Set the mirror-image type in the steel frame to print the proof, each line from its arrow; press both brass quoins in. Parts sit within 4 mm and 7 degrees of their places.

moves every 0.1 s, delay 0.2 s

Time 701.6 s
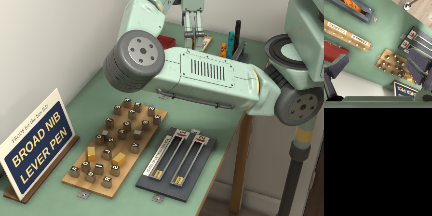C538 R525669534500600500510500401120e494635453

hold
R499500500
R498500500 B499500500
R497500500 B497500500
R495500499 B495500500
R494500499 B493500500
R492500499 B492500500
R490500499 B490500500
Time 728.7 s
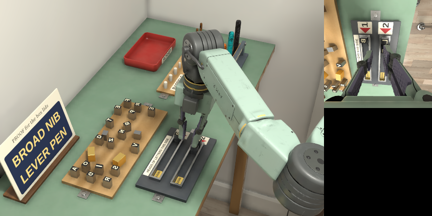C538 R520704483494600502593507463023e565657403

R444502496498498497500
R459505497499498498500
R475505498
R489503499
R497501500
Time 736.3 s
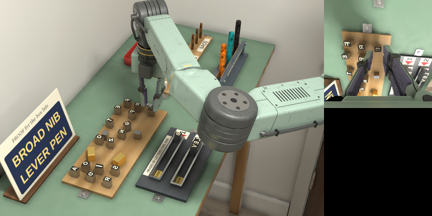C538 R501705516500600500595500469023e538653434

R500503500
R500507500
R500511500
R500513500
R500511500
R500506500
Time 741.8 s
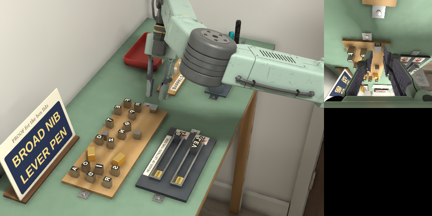C538 R505706527485589457595500468024e530640465

R500506500
R500506500
R500506500
R499506500
R500506500
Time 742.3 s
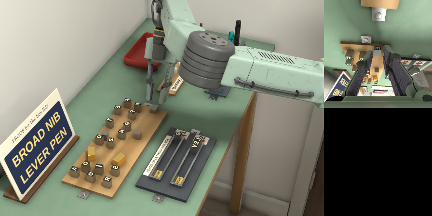C538 R505709527486589457595500469024e530641465

R500506500
R500506500
R500506500
R500505500
R500504500
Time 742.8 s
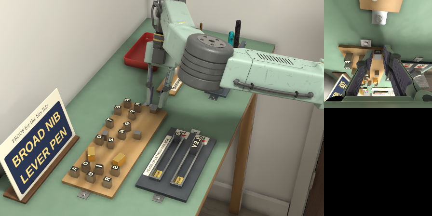C538 R505712527486589457595500469024e529643465

R500504500
hold
hold
hold
R500500500500499500487
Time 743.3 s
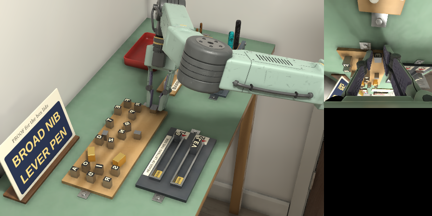C538 R505714527486589457595500469024e529644465

hold
hold
hold
hold
hold
R500500500500500500494
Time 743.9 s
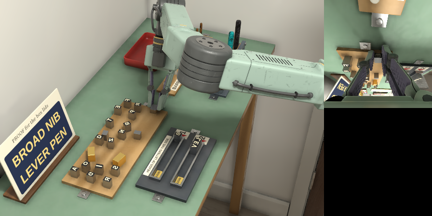C538 R505714527486589457595500470016e529644465

hold
R500496500
R500488501
R500479501
R500474500
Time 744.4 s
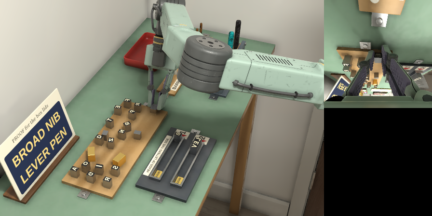C538 R505713527486589457595500470016e529644465

R500476499501501499500
R500487499504501498500
R499497497509502497500
R498500496515503495500
R498500495519503493500
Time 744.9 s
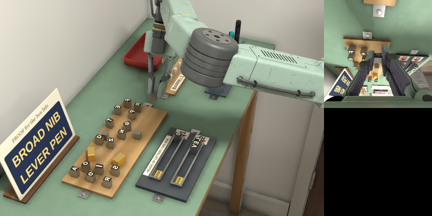C538 R505704527487591461595500469016e531639463

R499500495521504492500
R499500496522504491500
R498500496521504491500
R498500496521504491500
R499500496520504491500
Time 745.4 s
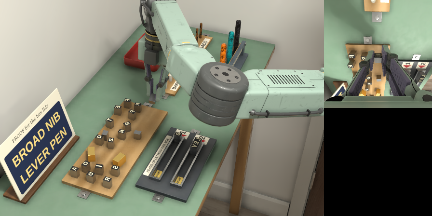C538 R504704525498600495593500463016e534646444

R499499495521504491500
R499499495520504491500
R499499495520504490500
R499499496520504489500
R498499495520504489500
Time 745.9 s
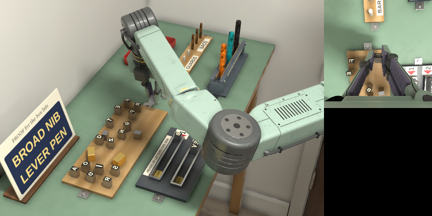C538 R503703522516593534589500455016e541666427

R498499495519504489500
R499499495519504489500
R500498496519504489500
R499498495519504489500
R499499494519504488500
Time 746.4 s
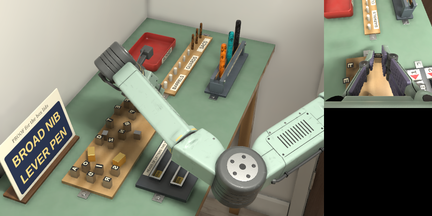C538 R503703520534573559586500450016e544680423

R499499495517504489500
R499499497512503492500
R500503498507502495500
R500513500
R500520500
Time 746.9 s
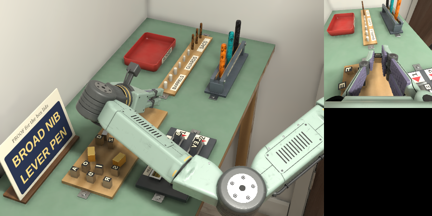C538 R502702517549546574583500444016e547696426

R500520500
R500515500
hold
R500502500
hold
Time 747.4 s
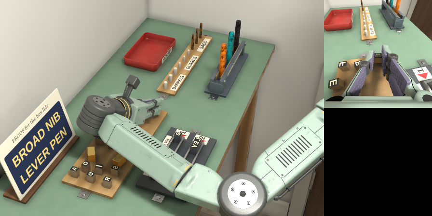C538 R502710517550545574583500444016e548700427

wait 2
R500501500
R500503500
R500504500
R499503500
hold
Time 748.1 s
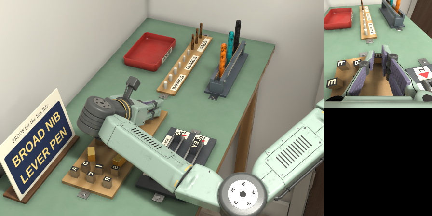C538 R502711517550546574583500444016e548700427

R500500500
hold
hold
hold
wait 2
R500500500500500500510
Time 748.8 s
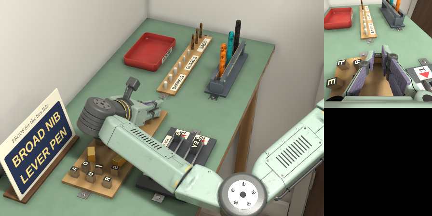C538 R502711517550546574583500444016e548700427

R500500500500500500509
hold
hold
R499497500
R497489497
R497479495
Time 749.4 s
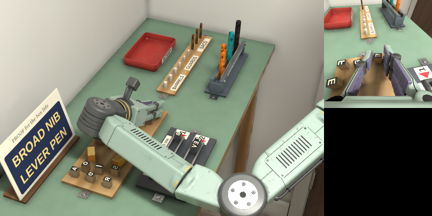C538 R502711517550546574583500444025e548700427

R498473496
R500474499499500501500
R500486501496500503500
R501497501492500506500
R501503502486500510500
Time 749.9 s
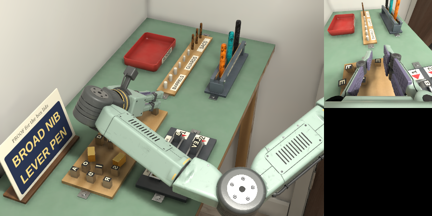C538 R501701516549546574583500444025e547695426

R502504502481500513500
R502505503478500515500
R501505502478500515500
R501505502478500514500
R501504502478500515500
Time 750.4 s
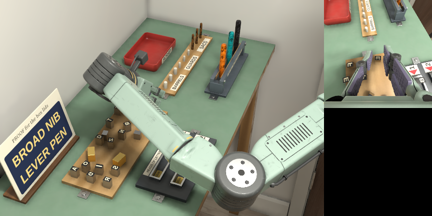C538 R502702517538572558583501444025e544683424

R502504502478500515500
R502504502478500515500
R501504502478500515500
R501503502480500514500
R501502501484500511500
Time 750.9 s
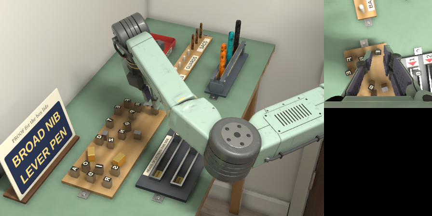C538 R503704518516596524583500444025e540664428

R501501500490500507500
hold
R500500500
hold
hold
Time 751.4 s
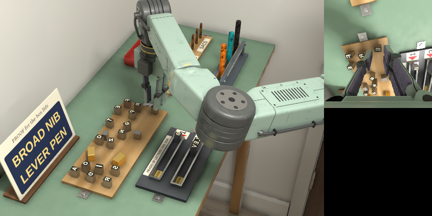C538 R503705519500600500583500444025e537653435

R500505500
R500509500
R500513500
R500513500
R500509500
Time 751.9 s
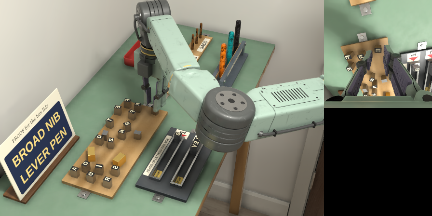C538 R503707519500600500583500444025e537654435

R500503500500500500488
R500500500
hold
hold
hold
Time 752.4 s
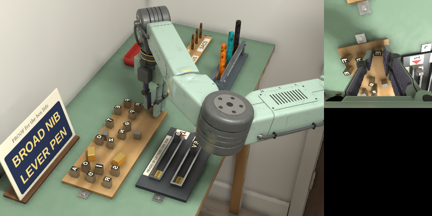C538 R503711519500600500583500444018e537656435

hold
R500499500
R500493500
R500486500
R500482500
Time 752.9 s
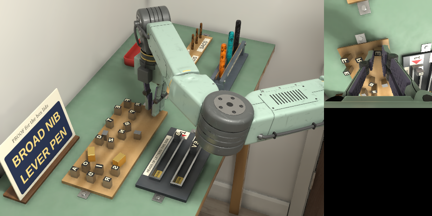C538 R503710519500600500583500444016e537656435

R501483498
R505487491500498500500
R510492481500497501500
R518496465501495502500
R526498452501494502500
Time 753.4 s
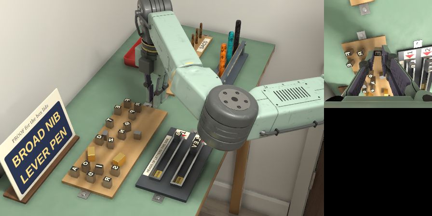C538 R505703515499600501584501446016e539652431

R529500445501493502500
R530500444501493502500
R530500444502493502500
R529501447501493502500
R523504458501494501500
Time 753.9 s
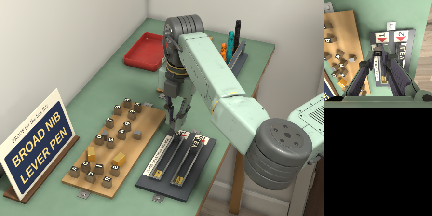C538 R518702491494600503589506455016e557653411

R515506472500496500500
R507511487
R502514497
R500510501
hold
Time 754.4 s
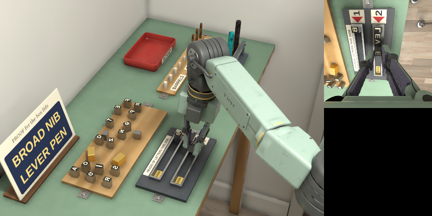C538 R526706475492600503592508462016e577657396

R500500500500500501500
hold
hold
hold
R500501501
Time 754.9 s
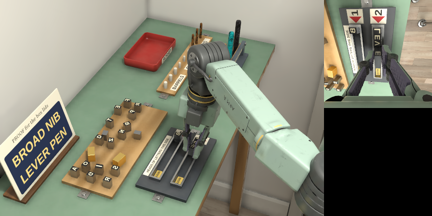C538 R526707476492600503592509462016e577658396

R500504502
R500506502
R500506502
R500505501
R500504501
R501503502
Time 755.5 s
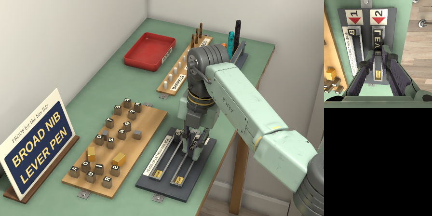C538 R526710476492600503592509462016e576659397

R501501503
hold
hold
R500500501501500500510
R500500501501500500507
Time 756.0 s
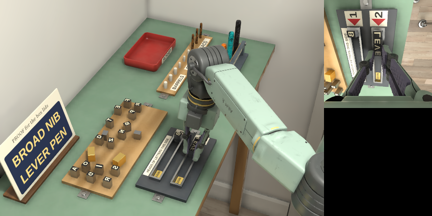C538 R527711477492600503592509462016e576659397

hold
hold
R500499499
R500493500
R499487501
R495484507
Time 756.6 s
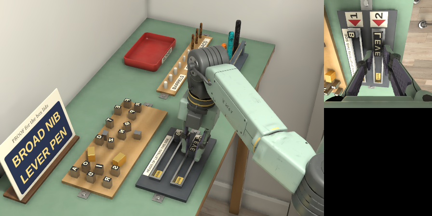C538 R527711477492600504592509462023e576660397

R488485515499499499500
R478491527499497498500
R470497537499496498500
R465500542499497498500
R465500542499497498500e455497540
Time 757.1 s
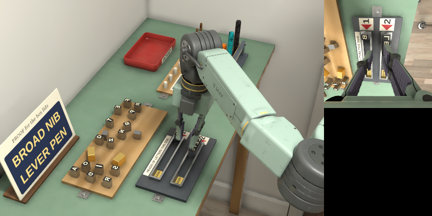C538 R520704485493600503593507464023e562653406

R464500543499496498500
R464500544499496498500
R465500542500497498500
R466500541500497499500
R472503533500497499500
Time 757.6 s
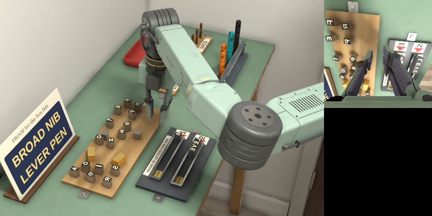C538 R502704507498600500595502470023e541651428

R482506522500498500500
R491505510
hold
hold
hold
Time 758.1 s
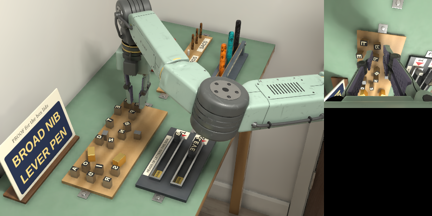C538 R492705519500600500596500473023e534652440

R500505500
R500509500
R500513500
R500513499
R500509499
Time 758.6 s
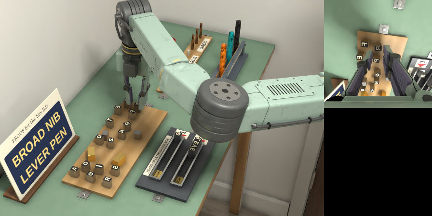C538 R492707520500600500596500473023e534653440

R500503500
hold
R500500500500499500490
R500500500
R500500500500500500500
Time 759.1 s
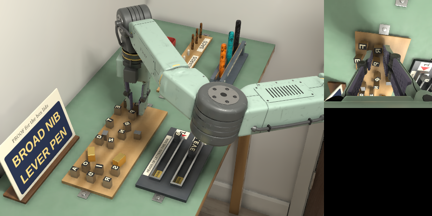C538 R492711519500600500596500473023e534655440

hold
R500499500
R500492500
R500485500
R500482500
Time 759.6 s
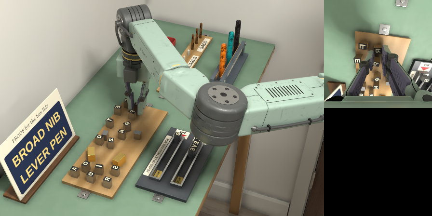C538 R492711519500600500596500473016e534654440

R501484499
R505488492
R511492483500501501500
R521496469501503502500
R529498457501503502500
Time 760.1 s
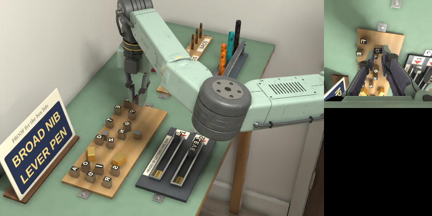C538 R493703517500600500596500473016e535651439

R533500451501503501500
R534500450500504501500e539506451
R534500450500504501500e543509453
R533500450500504502500
R533500451501504501500
